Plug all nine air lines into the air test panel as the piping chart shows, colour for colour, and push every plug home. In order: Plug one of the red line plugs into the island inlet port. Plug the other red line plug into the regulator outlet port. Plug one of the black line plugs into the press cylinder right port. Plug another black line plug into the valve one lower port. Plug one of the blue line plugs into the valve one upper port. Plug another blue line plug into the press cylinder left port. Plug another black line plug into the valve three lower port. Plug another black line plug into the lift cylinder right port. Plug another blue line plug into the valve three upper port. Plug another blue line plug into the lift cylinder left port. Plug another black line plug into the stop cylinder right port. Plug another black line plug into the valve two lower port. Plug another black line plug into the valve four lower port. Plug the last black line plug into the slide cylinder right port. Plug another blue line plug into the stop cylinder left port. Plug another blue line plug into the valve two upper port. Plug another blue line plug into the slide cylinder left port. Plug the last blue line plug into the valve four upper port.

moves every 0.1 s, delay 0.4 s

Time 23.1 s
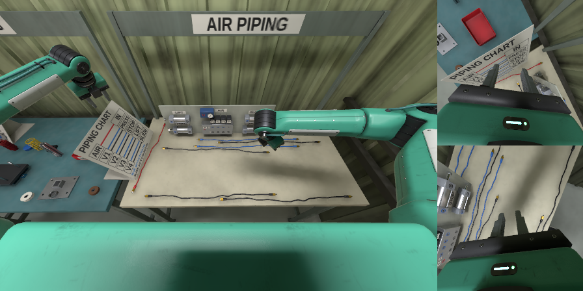C553 R563634351543587524549500413024e627567311 L368605389473592529570498571050e351560284 E500553

L504499502503519502500
L504499502503519501500
L505499502503519501500
L504498502503518502500
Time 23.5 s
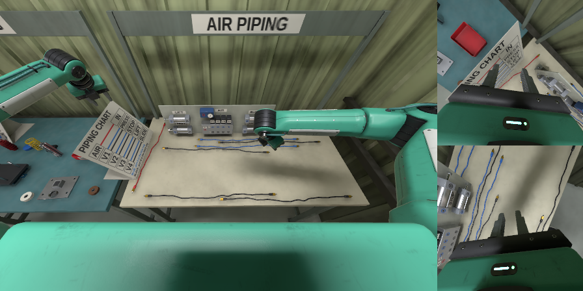C553 R563633351543587524549500413024e627566311 L370605391480590539588498548049e349560281 E500553

L504498501502515502500
L503499500501511501500
L502499499501506500500
L501499499
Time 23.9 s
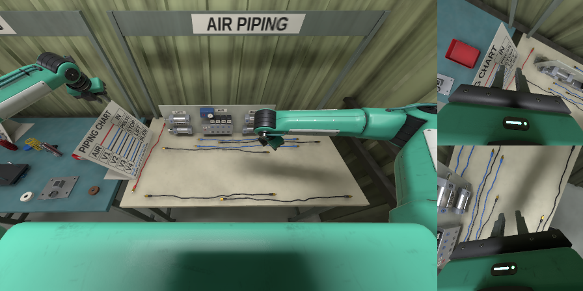C553 R563633351543587524549500413024e627566311 L371605392489588546597499525024e348560278 E500553

hold
hold
hold
hold
